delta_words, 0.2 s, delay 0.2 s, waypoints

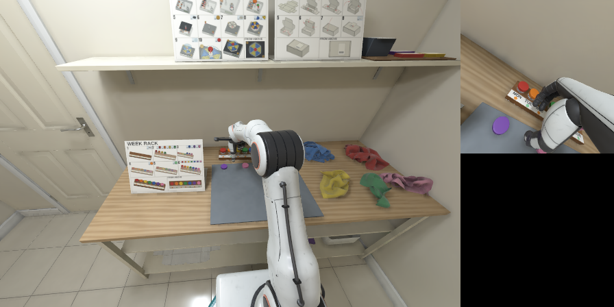R 21 645 782, 1 100 1, 1 -1 100, 64, tips 21 24 177, 34 109 179, 9 109 178, -14 57 94, -31 56 84. Base. Camera 736, 0 63 78, 100 0 0

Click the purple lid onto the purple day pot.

R left 37 down 6 near 22 ccw 3 open 1t500500500i500501500m500501500r500500500l500500500 B500500500
